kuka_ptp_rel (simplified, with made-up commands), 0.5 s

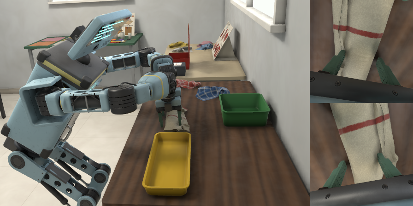R joints 133 21 -96 91 93 -85 -23, 553 -63 20, 7 0 -100, 100 5 7, 73. L joints 132 22 -95 93 92 -86 -16, 548 66 20, 7 0 -100, -100 -4 -7, 73. Torso joints 271. Base. Camera 674 -1431 645, -13 93 -35, 99 11 -6

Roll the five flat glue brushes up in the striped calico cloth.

R: PTP_REL {A1 -0.62, A2 -0.07, A3 -0.27, A4 -0.18, A5 -0.58, A6 0.47, A7 -0.07}
L: PTP_REL {A1 -0.56, A2 -0.01, A3 -0.24, A4 0.02, A5 -0.55, A6 0.42, A7 0.07}
